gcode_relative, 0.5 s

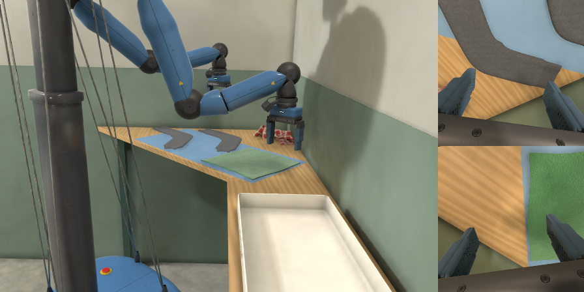R 376 -512 919, 1 0 -100, 1 100 0, 94. L 622 -17 968, 1 0 -100, 0 100 0, 94. Base. Camera -634 -1099 1241, 73 62 -28, 65 -76 2

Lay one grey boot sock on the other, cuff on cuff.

T1 G91 G1 X26.9 Y101.6 Z-6.4 A-0.5 B-5.7 C-18.6 S67.0
T2 G91 G1 X-2.3 Y42.2 Z-20.8 A-0.9 B-10.4 C-2.2 S67.0
